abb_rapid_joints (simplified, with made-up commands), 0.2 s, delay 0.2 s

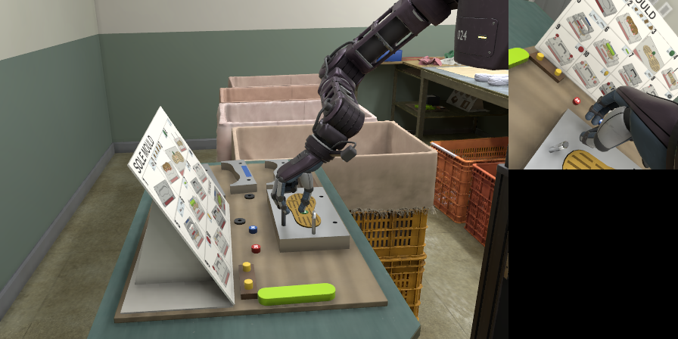R joints 42 35 -85 112 7 -80 88, 422 -63 92, 0 0 -100, 100 -7 0, 17, tips 12 24 105, 19 54 105, 6 55 105, -8 34 55, -18 33 50. Torso joints 809. Base. Camera 607 784 483, -12 -93 -34, -99 13 -2
MoveAbsJ [41.6,34.8,-85.3,111.9,7.2,-79.9,87.7], v10, fine, tool0;
g_MoveTo 17.5;
Set_thumb [12.4,24.3,104.6];
Set_index [19.5,53.9,104.9];
Set_middle [5.5,54.7,105.2];
Set_ring [-8.2,34.0,55.1];
Set_little [-17.9,32.6,50.0];
Set_torso [809.4];
Set_base [0.0,0.0,0.0];

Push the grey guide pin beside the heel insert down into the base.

MoveAbsJ [40.4,34.5,-85.7,109.9,5.7,-78.2,88.2], v40, fine, tool0;
g_MoveTo 17.4;
Set_thumb [12.4,24.4,104.6];
Set_index [19.4,53.8,104.9];
Set_middle [5.5,55.6,105.2];
Set_ring [-8.2,34.1,55.1];
Set_little [-17.7,32.6,50.1];
